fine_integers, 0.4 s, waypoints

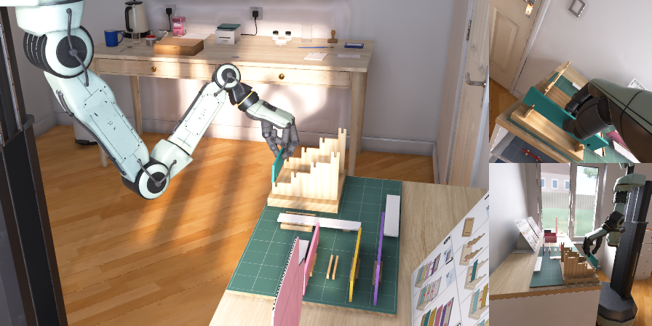R 545 329 121, 13 -3 -99, 98 -15 13, 1, tips 19 45 148, 31 65 150, 8 65 149, -13 51 67. Base. Camera 594 -1201 793, -9 90 -42, 100 9 -2
54474,32854,12135,23007,19806,1212,119,1945,4460,14834,3058,6501,14989,818,6478,14944,-1338,5119,6695,0,0,0

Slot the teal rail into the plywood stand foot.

54653,32838,11250,22779,19756,1308,0,2042,5774,14371,2921,5865,14763,794,5864,14666,-1336,5123,6688,14,0,0
